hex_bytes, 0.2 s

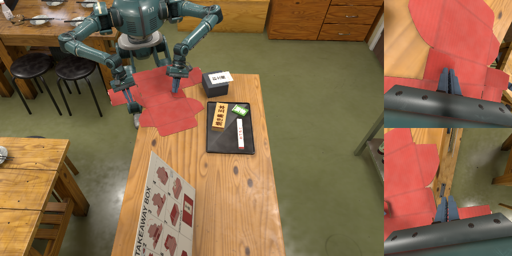R -315 1049 1061, 25 93 -28, -92 14 -36, 4. L -94 1064 1150, -17 84 -51, -86 -38 -34, 3. Base. Camera 1940, 0 77 64, 100 0 0

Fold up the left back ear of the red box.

8157757B097987189BEF6800800800800800800F08800800800
